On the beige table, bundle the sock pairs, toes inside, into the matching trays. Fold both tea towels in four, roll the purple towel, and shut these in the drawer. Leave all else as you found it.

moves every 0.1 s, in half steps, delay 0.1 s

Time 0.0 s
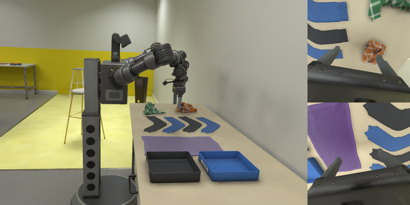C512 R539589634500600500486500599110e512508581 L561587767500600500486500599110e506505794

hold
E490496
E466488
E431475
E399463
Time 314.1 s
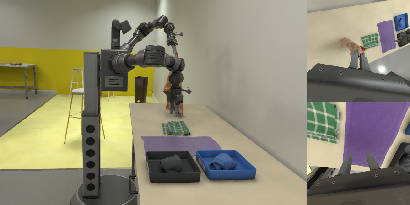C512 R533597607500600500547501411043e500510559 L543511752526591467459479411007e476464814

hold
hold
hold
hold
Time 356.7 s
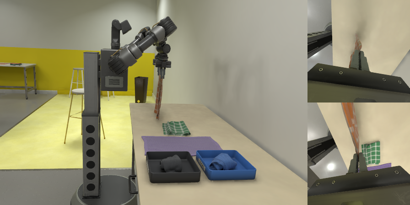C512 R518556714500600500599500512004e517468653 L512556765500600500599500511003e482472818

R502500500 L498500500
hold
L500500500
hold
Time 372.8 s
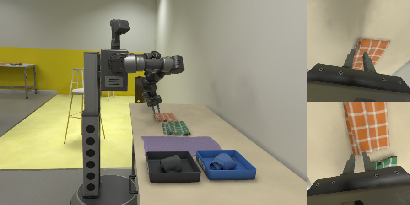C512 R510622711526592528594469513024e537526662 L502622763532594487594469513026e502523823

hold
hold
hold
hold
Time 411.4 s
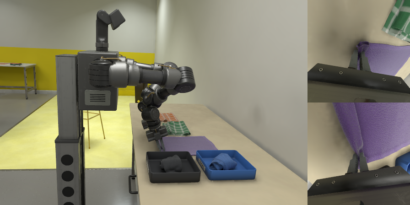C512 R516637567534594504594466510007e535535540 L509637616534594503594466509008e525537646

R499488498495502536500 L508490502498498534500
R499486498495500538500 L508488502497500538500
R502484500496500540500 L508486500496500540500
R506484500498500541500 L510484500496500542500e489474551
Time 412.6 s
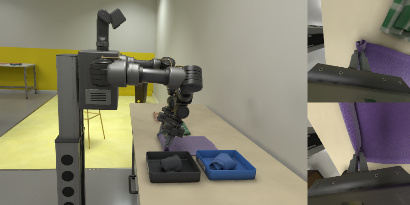C512 R521632568468595497594532509007e539531519 L515631617469595497594532510007e521529667

hold
hold
R502500499
R500502498 L502502500
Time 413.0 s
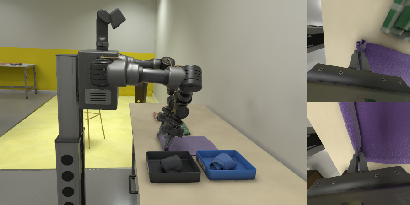C512 R521632568468595497594532509007e539531519 L515631617469595497595531510007e521529667

R500502498
hold
hold
hold
R506498500498500516500 L506498501500500518500
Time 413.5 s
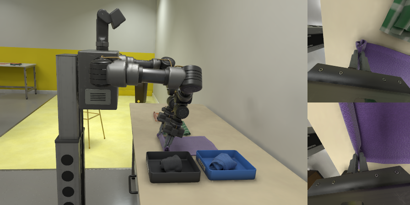C512 R521632567468595497594532509007e539531519 L515632617469595497595531510007e521529667

R513496499496500532500 L512496501498500534500
R518498501497500538500 L518498501497500538500
R518502501497500536500 L518502501498500534500
R516506502498500532500 L514506503498500532500
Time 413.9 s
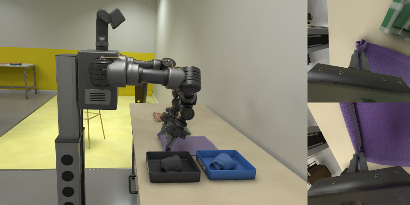C512 R523631567454589495588547509007e539533522 L517631617454588495588547509007e522531663

R512510501496500532500 L512510503496500532500
R508514500497500530500 L510514502497500530500
R508514500497500528513 L510514500497500528512
R506504501498500518500 L510504500499500518500
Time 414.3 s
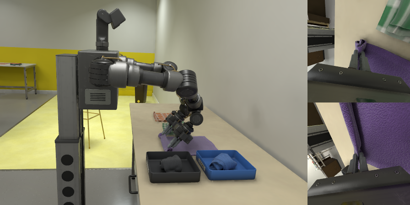C512 R525633568436576494576565507007e536539534 L519633618436576493576565508007e524537651

R502492500498500508517 L508494500500500508518
R498488500 L504490499
R500492500 L502492499
R508496502500500498500 L508496500500500498500
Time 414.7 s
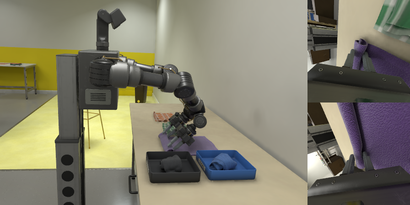C512 R526633568430571493570571507026e534541541 L521633618430571493570571507025e524540642

R516496502501500496500 L516496502501500496500
R522496501501500496500 L524494504501500494500
R526494502501500494500 L526492502500500494500
R524490504500500494500 L524490502500500494500
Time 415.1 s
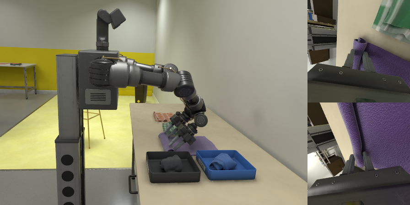C512 R529632568431572493572569507026e534540542 L524632618431572493572569508025e524539641

R520488503500500492503 L518490502501500494503
R513482499500500484500 L512482503502500484500
R509472498503500472503 L508472502503500472506
R508464500503500462500 L508464500503500462500
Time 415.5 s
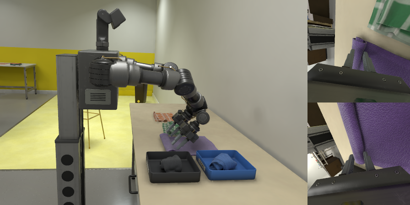C512 R533630569435576493576565507029e534537541 L528630619435576494575565508028e525536642

R506468501504500460504 L508468500504500460504
R504482501504500460500 L504480499504500460500
R504494501504500460504 L502494500504500460504
R500502500504500460500 L498502500504500460500e489474545
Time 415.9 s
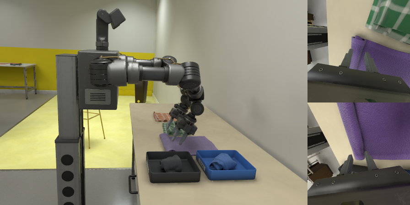C512 R534624569457590495590543508036e539527525 L529624619457590496590543509035e523527660

R494504499504500460504 L494504499504500460504
R486504499503500462500 L486504499503500462500
R480502499504500460504 L482504498504500460504
R478502499504500460500 L478504499504500460500
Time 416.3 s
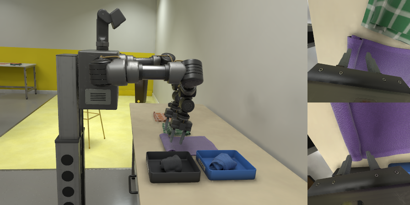C512 R533625568483598498598517509044e539524518 L528625618483598499598517510043e521523667

R474502498504500460504 L474502498504502460504
R470504497504498460500 L469502499504502460500
R468502496503498462500 L468502496503500462500
R478502499502500476500 L476502496500500475500
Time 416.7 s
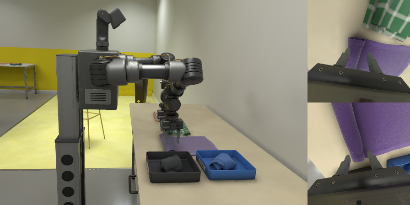C512 R528625568510600500599490510052e539523520 L523625618510599502599490510051e521522667

hold
R500502500500500498500
hold
hold
